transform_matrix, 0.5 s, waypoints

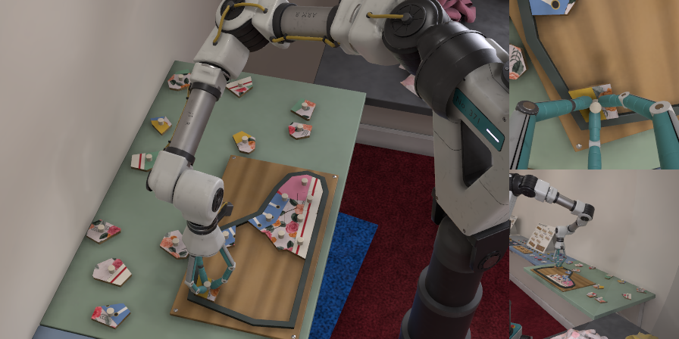R 396 -292 33, 0 0 -100, -1 100 0, 9, tips 0 -9 200, 11 7 199, -9 6 200. Base. Camera 714 613 1420, -29 -61 -73, -91 42 1
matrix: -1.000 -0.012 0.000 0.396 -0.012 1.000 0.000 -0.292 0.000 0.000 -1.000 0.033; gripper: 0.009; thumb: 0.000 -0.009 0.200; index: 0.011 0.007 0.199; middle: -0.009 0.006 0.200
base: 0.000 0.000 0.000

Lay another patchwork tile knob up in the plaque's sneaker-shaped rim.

matrix: -1.000 -0.013 0.000 0.398 -0.013 1.000 0.000 -0.292 0.000 0.000 -1.000 0.030; gripper: 0.012; thumb: 0.000 -0.011 0.200; index: 0.012 0.008 0.200; middle: -0.010 0.008 0.200
